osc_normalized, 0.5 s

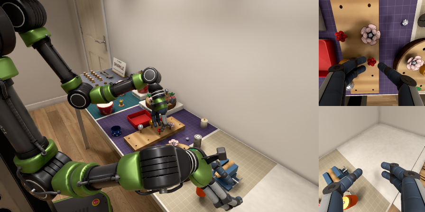R 571 -465 171, 69 -35 -63, -45 -89 0, 42, tips 0 -30 146, 12 29 147, -12 29 147. L 540 -21 74, -1 0 -100, 16 -99 0, 26, tips 0 22 146, 12 -21 146, -12 -21 146. Base. Camera 301 -690 597, 29 81 -50, 94 -34 -1

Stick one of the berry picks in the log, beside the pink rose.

[0.000, 0.000, 0.000, 0.000, 0.000, 0.000, 0.32, 0.000, 0.000, 0.000, 0.000, 0.000, 0.000, 0.000, 0.000, 0.000, 0.001, -0.003, -0.058, -0.004, -0.008, 0.000, 0.59, 0.000, 0.000, 0.000, 0.000, 0.000, 0.000, 0.000, 0.000, 0.000, 0.000, 0.000, 0.000]
